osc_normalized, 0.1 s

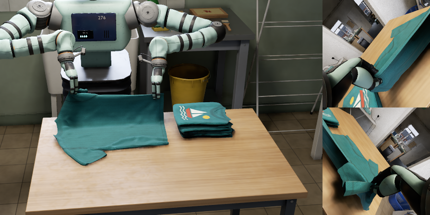R 389 -86 149, 3 0 -100, 98 21 3, 0, tips 14 36 103, 18 47 105, 4 46 104. L 390 237 113, 3 0 -100, -99 11 -3, 0, tips 13 -36 103, 18 -46 105, 3 -45 104. Base. Camera 2079 33 941, -88 12 -46, 12 99 2

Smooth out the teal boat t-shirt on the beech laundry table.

[-0.028, 0.001, -0.034, -0.004, 0.046, 0.000, 1.00, 0.000, 0.000, 0.000, 0.000, 0.000, 0.000, 0.000, 0.000, 0.000, -0.023, 0.004, -0.041, 0.001, 0.033, 0.000, 1.00, 0.000, 0.000, 0.000, 0.000, 0.000, 0.000, 0.000, 0.000, 0.000, 0.000, 0.000, 0.000]
